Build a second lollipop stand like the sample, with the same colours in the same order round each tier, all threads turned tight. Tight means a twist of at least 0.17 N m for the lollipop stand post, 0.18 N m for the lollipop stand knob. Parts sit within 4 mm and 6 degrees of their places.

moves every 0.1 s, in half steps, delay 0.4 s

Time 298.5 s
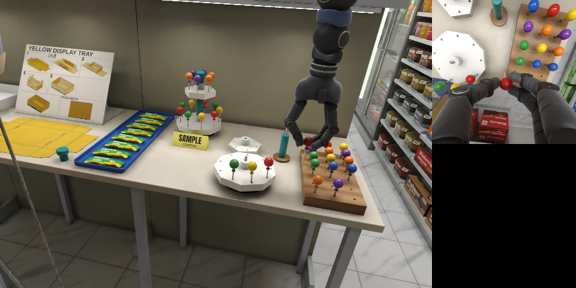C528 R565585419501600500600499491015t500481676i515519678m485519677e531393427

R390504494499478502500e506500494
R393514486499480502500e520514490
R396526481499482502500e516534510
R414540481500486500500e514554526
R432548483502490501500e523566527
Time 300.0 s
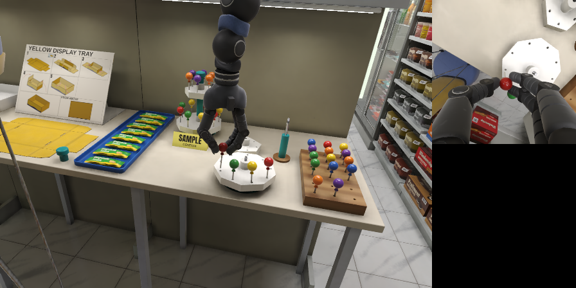C528 R510594420500600500596500528015t500481676i515519678m485519677e525400440

R498502499
R497504501
R499506504499500497500e512514496
R499508504e521514488
R497508501e528516480
R498508499e529516476
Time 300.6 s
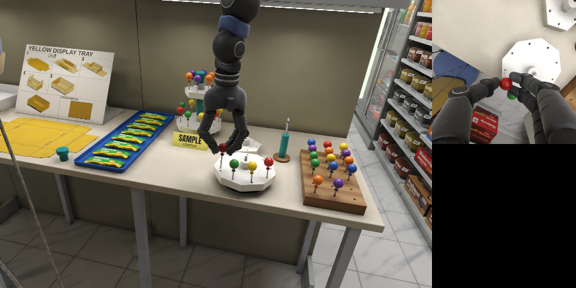C528 R510595420500600500596500528015t500481676i515519678m485519677e525401440

R499508497
R499508497
R496508499
R496508499
R496508499
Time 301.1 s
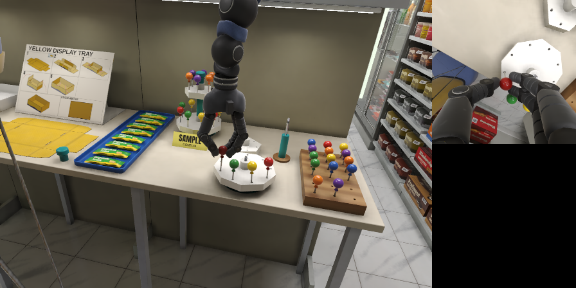C528 R511598421501600499596499528015t500481676i515519678m485519677e530403436

R496508499
R497508497
R497506497
R496502499
R498500499
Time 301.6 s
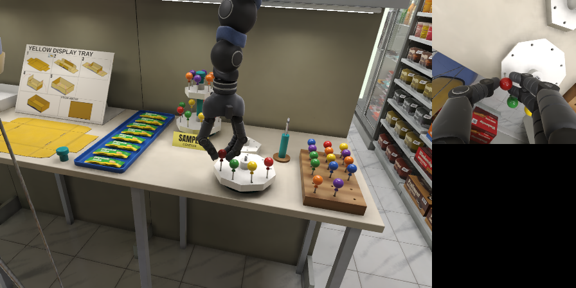C528 R510600421501600499596499528015t500481676i515519678m485519677e532407436

hold
hold
R499498497
hold
hold
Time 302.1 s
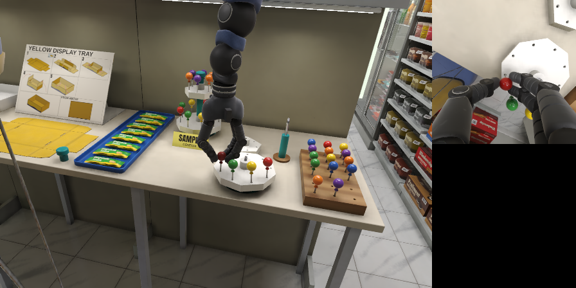C528 R510602421501600499596499528015t500482676i515519678m485519677e533409436

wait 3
Rt500507498i500494499m500495499
Rt500501500i500499500m500499500
R498496499t500499500i500501500m500501500
Rt500497500i500502500m500503500
Rt500497500i500504500m500504500
Rt500496500i500504500m500504500
R497498497t500496500m500502500
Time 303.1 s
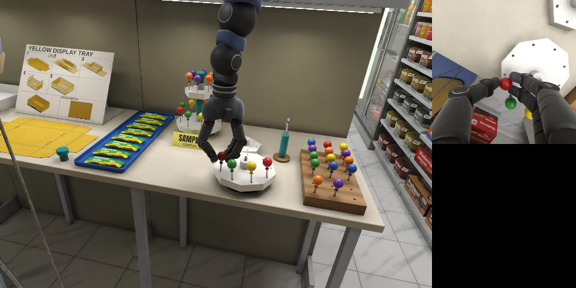C528 R510602421501600499596499528016t500480677i515520678m485519678e533409436

Ri500501500m500501500
Rm500501500
hold
hold
hold
